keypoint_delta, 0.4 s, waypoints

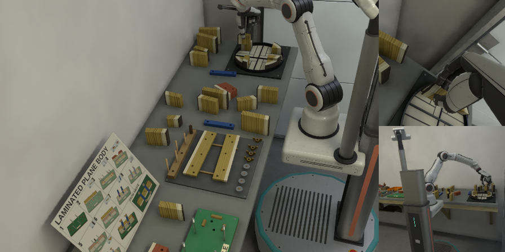R 188 1170 1971, 0 100 -2, 34 2 94, 21, tips 21 44 176, 34 86 178, 9 87 178, -15 61 79, -31 60 73. Base. Camera 2164, -6 68 73, 100 9 0

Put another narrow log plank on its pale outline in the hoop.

R500508499505501518495500490t501513497i499494498m499495498r500501500l501500500 B500500500
